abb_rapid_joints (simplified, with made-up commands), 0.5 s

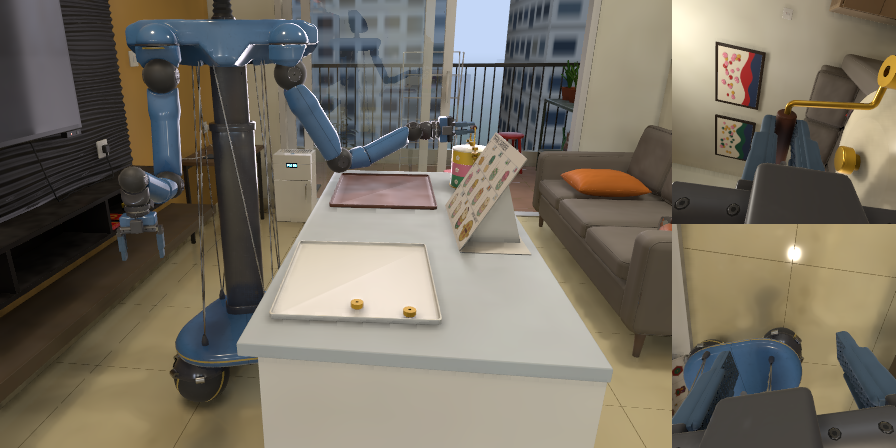R joints 9 4 111 0 -112 -9, 452 -271 787, 5 0 -100, 0 -100 0, 94. L joints 99 23 89 56 -30 -140, 69 909 1059, 28 96 8, 3 7 -100, 17. Torso joints 607. Base. Camera 1889 53 1361, -93 16 -34, 18 98 -1
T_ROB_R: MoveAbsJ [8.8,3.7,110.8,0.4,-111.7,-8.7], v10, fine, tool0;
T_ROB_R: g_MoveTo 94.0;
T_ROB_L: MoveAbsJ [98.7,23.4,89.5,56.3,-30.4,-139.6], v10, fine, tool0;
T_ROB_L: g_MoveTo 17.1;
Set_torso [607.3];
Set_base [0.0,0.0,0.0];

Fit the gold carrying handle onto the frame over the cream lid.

T_ROB_L: MoveAbsJ [98.7,23.2,88.6,58.0,-29.7,-141.6], v20, fine, tool0;
T_ROB_L: g_MoveTo 0.0;
Set_base [0.1,0.1,0.0];
